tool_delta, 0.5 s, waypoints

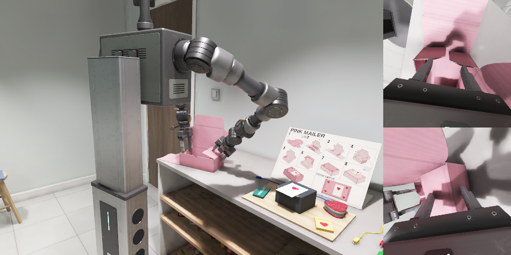R 164 456 1341, -33 70 63, 66 65 -38, 65. L -22 454 1443, 12 99 -6, 56 -1 83, 67. Base. Camera 542, 0 22 98, 100 -2 0

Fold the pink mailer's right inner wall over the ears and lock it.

R497500513461498484496 L505500515502500499501 B500500500
